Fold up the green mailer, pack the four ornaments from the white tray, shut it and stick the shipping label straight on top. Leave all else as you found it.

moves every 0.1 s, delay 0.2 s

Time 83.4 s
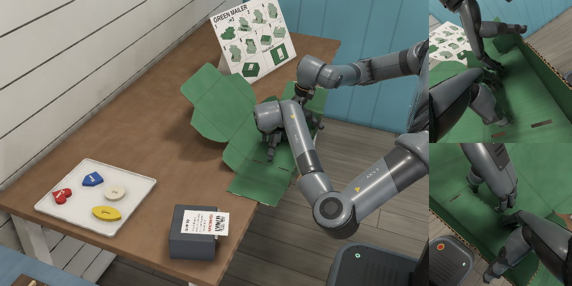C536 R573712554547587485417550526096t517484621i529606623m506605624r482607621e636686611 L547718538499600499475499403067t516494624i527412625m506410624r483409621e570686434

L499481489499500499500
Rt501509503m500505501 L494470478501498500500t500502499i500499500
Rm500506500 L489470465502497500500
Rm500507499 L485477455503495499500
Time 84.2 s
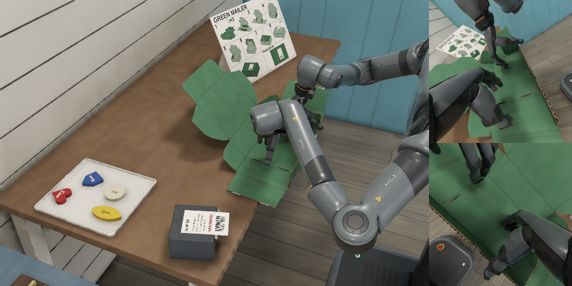C536 R573712554547587485417549526096t517488622i529606623m506605625r482607621e636686611 L541703515500600504483504402072t516498623i528410625m506409624r483409621e575679417

L500494449506496498500
Rm500509499 L513501452507498499500
Rt501505502 L525508455508500499500e556511476
Rm500509499 L531511458508501498500
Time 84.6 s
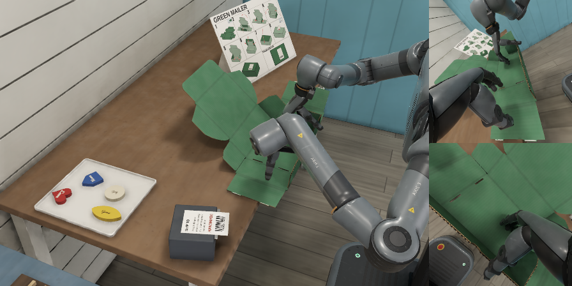C536 R573712554547587485417549526096t517488622i529606623m506605625r482607621e636686611 L539698494501599513489513401072t516498623i528410625m506409624r483409621e589674402

Rm500510499 L532512458509501498500
L532512458509501498500
Rt501504501 L532512459508502498500
Rm500511498 L526510465507502498500
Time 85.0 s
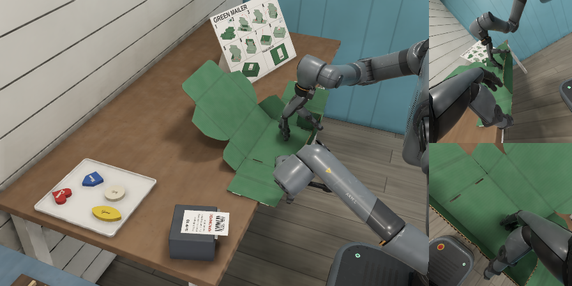C536 R573712554547587485417549526096t517488622i529606623m506605625r482607621e636686611 L553702476502596527489527404072t516498623i528410625m506409624r483409621e615681394

Rt501503501 L520508473506501498500
L511506485
Rt501503501m500511498
Rm500511498
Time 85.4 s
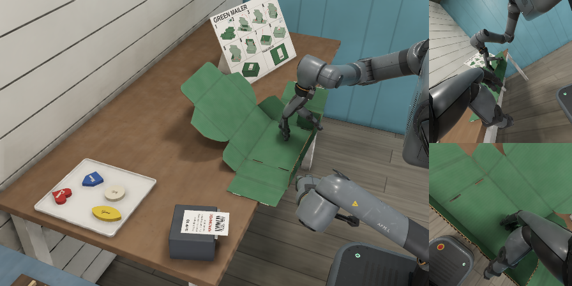C536 R573712554547587485417549526096t517488622i529606623m506606625r482607621e636686611 L564705462504593537487537408072t516498623i528410625m506409624r483409621e636685395

hold
Rm500512497 L499501500500500499500
hold
hold
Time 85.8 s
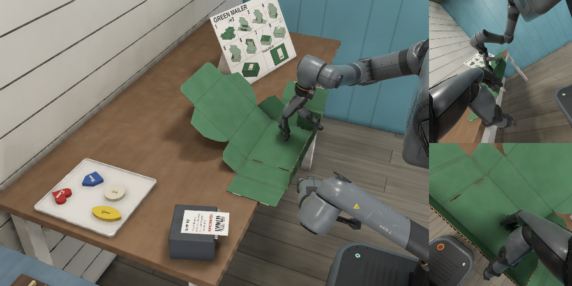C536 R573712554547587485417549526096t517487622i529606623m506606625r482607621e636686611 L565706462505593537487537408072t516498623i528410625m506409624r483409621e638685396

Rm500512498
Rm500513498 Lt513495502i501492499m500497501
Lt543470496i502477494m500484501r499491499
Lt556444481i504463485m500462495r498480497
Lt542424462i504461477m500453486r496460487
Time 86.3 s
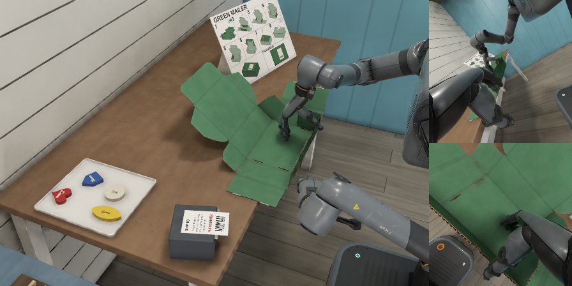C536 R573712553547587485417549526096t517487622i529606623m506606625r482607621e636686611 L565706462505593537488538408072t519497624i528408625m506409624r483409621e638685396

Rm500513497 Lt501423454i503472480m500456477r496458479
Rt501505501 Lt484449467i502485487r497470481
Li501492493
Rm500514497 Lt490493496m500496496r499494494
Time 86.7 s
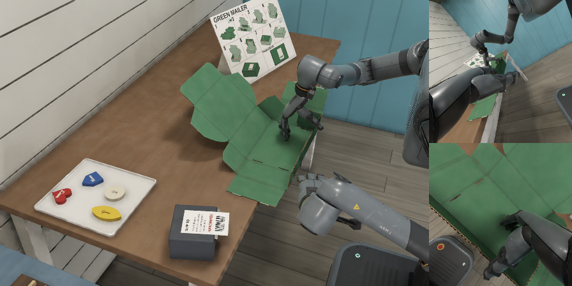C536 R573712553547587485417549526096t517487622i529606623m506606625r482607621e636686611 L565706462505593537488538408043t579422590i532365604m506360613r480371610e638685396

Rt500504501
Rt500504501 Lt498499499i500499499
L500507505i500499498
Rt501505501 L502518513
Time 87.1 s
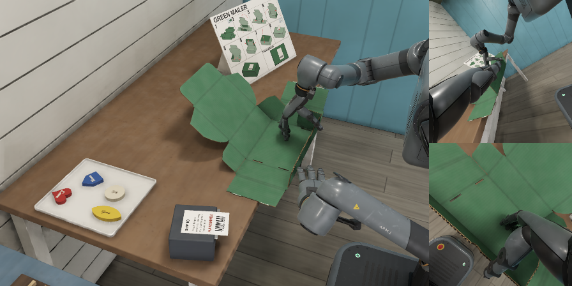C536 R573712553547587485417549526096t517489622i529606623m506606625r482607621e636686611 L565706462505593537488538408029t559397574i533357597m506348602r478356597e638685396

Rt500503500 L505529520
L507538526i500499498
Rt500501500m500515497 L503537527499501500500i500499498
Rt500501500 L493528524497502501500i500498497
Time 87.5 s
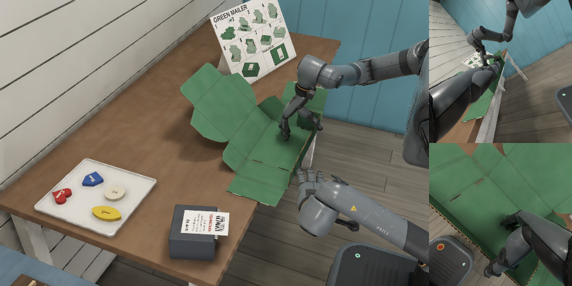C536 R573712553547587485417549526096t517491622i529606623m506606625r482607621e636686611 L566713467505593537488538408028t558397574i533358598m506347602r478356597e639687397

L481514520493504502500
Rt501502501m500515496 L470498517490507502500i500497497
L464488517488509503500
L465484522486509503500i500497497
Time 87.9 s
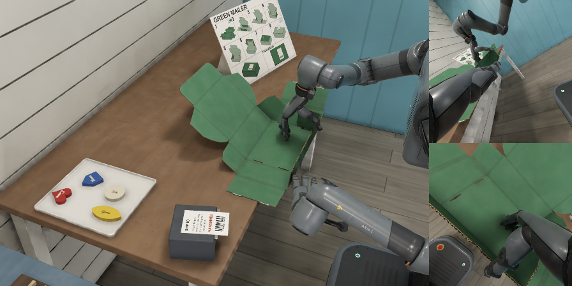C536 R573712553547587485417549527096t517491622i529606623m506606625r482607621e636686611 L564725477506595532484533407027t558397574i533360600m506347602r478356597e631690398

L467483526486508504500i500498497r500499499
L468483528489507504500r500499498
Rt499500499 L472484529490507504500
L478484529489508505500i500499498r500501500
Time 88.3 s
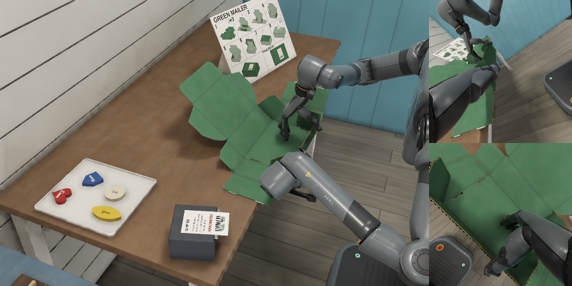C536 R573712553546587485417549527096t518492623i529606623m506608624r482607621e636686611 L549719485504599512470512405028t558397574i533357597m506347602r478356598e603686401

Rt499500500m500513498 L486484528488509506500i500499498m500498498
Rt500501501 L494484527488509506500i500499498r500500501
Rt500501501m500513498 L501485524488509506500i500498497m500498498
L506486521487510507500i500498497
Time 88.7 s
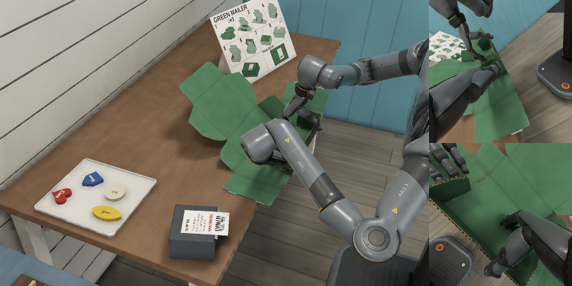C536 R573712553546587485417549527096t518492622i529606623m506608624r482607621e636686611 L540712496497600494458493409027t558397574i533359599m506348602r478356597e582681412

L510489519489511507500m500501500
Rt500501500m500512498 L513493517491512507500m500501501
L511497513494510504500i501496495
L505499506i501496494
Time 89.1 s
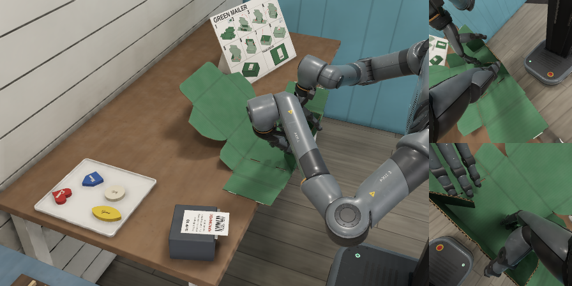C536 R573712553546587485417549527096t518491622i529606623m506608624r482607621e636686611 L542706504485596477447472420027t558397574i533361601m506347601r478355597e570677422

L500500501500501500500i501495493
Rm500511497
Rt499501500 Li501496493
L499501501i501496493
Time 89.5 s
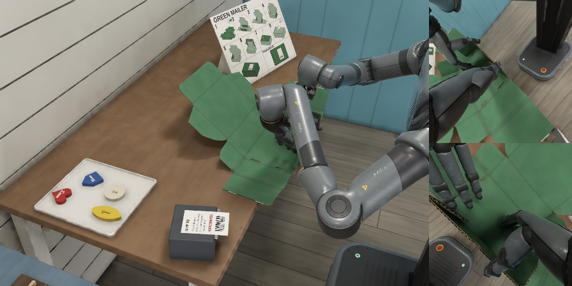C536 R573712554546588485417548527096t518491622i529606623m506608625r482607621e636686611 L545704507479594473442466426027t558397574i533360600m506347601r478356597e568676426

Li501496493
L498502502i501496493
Li501496492
Rm500510498 Li501496492
Li501496491
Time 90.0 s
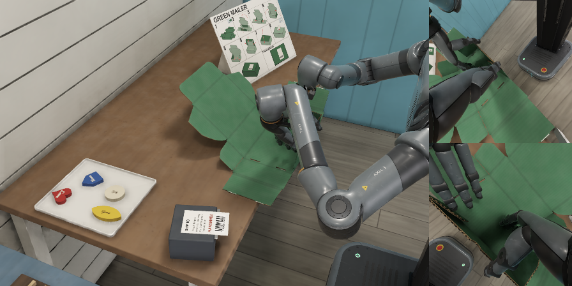C536 R573712553546587485417549527096t517491622i529606623m506608624r482607621e636686611 L544705507479594473442466426028t558397574i533357596m506347601r478356597e568676426

Rm500510499 Li500497492
Li500499496
Li500500499
L496499496502497498500i500501502
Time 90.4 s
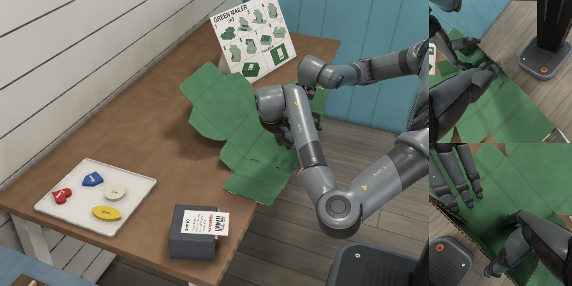C536 R573712554546587485417549527096t517491622i529606623m506608624r482607621e636686611 L544705508479594473442466426031t558397574i534353587m506347601r478356597e568676426

L489495489506492496500i500501504
L486496483509488494500i500501504
Rm500510498 L487501481511488493500i500501504
L486508476513489492500i500502503
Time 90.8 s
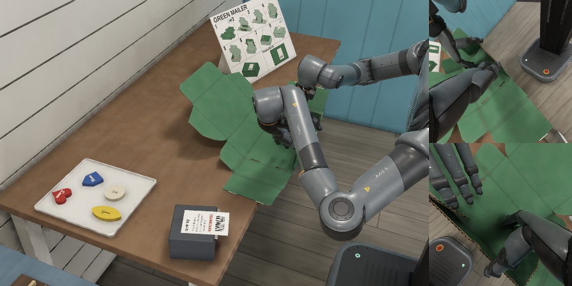C536 R573712554546588485417548527096t517491622i529606623m506608625r482607621e636686611 L543704505483596476445471422030t558397574i534353588m506347601r478356597e569676423

L481512471513491493500i500502504
L475515465511492494500i500502504
Rm500509498 L471517462508494496500i500502504
Rm500509499 L466519462506496497500
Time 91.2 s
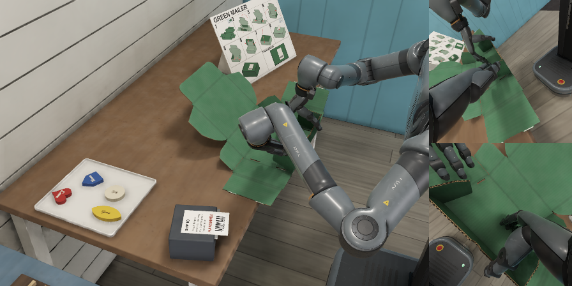C536 R573712554546588485417548527096t517491622i529606623m506608624r482607621e636686611 L537706495496600493457492410029t558397574i534355592m506347602r478356597e579679413

L463519466505497497500
L460519480504498498500
L456518501502500499500
L454517518501501500500
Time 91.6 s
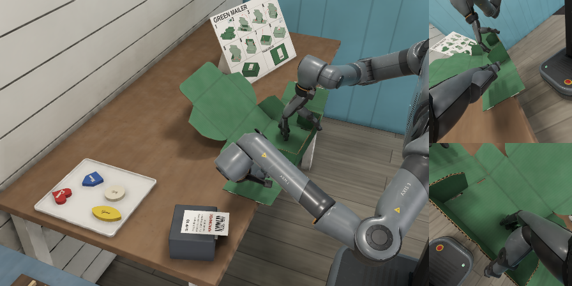C536 R573712554546588485417548527096t517491622i529606623m506608624r482607621e636686611 L523713480502600505463505407028t558397574i533357596m506347602r478356597e583680410

L453517526500501500500
Rm500509498 L455516527500501500500
Rt500501500 L457515526500501501500
L466513530500501501500
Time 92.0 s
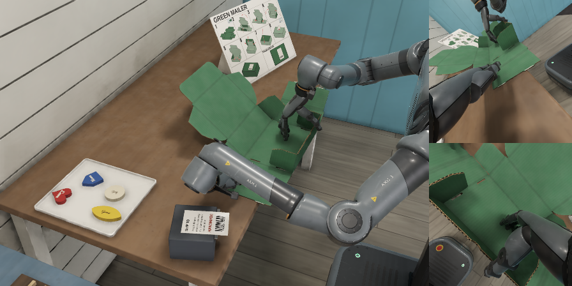C536 R573712554546588486417548527096t517491622i529606623m506607625r482607621e636686611 L504721484504600509463510408028t558397574i533357596m506347602r478356597e570680426

L486508539500501501500
Rm500509499 L504502539
R502507500 L519494522
L529487505499499501500
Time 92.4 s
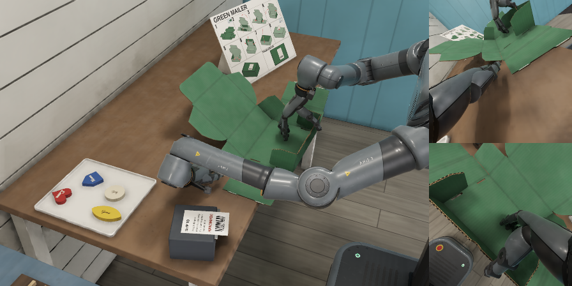C536 R573712554546587485417548527096t517491622i529606623m506607624r482607621e636686611 L491726497505599510462511408028t558397574i533357596m506347602r478356597e559675447

L533480492498498501500
L533476492498497501500e519505460
L532474502497497501500
L532474512496496501500
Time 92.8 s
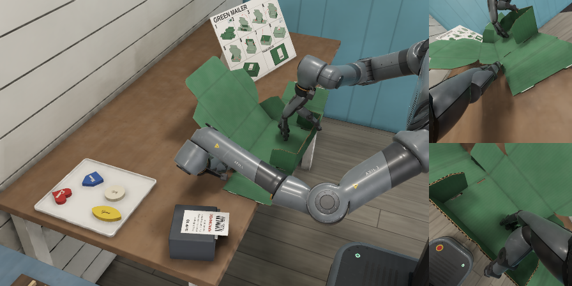C536 R573712554546588485417548527096t517491622i529606623m506607624r482607621e636686611 L502721501503600508463508407028t558397574i533357597m506347602r478356597e566682436

L533478518493495501500i500499498
L532483519489495502500
L530487519486494503500
L526490519484493503500
